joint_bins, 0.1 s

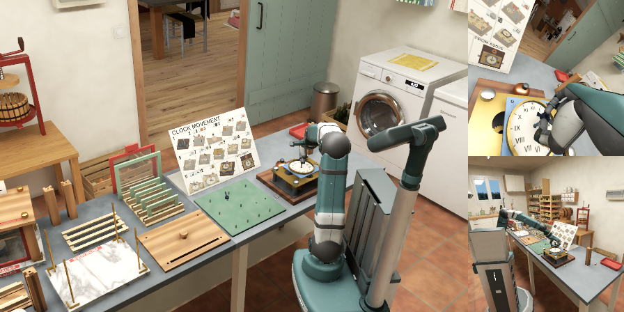R joints 98 13 106 25 2, -3 -551 136, 2 0 -100, -16 -99 0, 5, tips 18 32 106, 19 60 108, 7 44 64. Torso joints 471. Base. Camera 537 1051 1186, -12 -84 -53, -99 12 3

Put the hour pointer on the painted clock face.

127 127 130 125 126 2 128 128 128 128 128 128 128 128 128 128 128 128 128
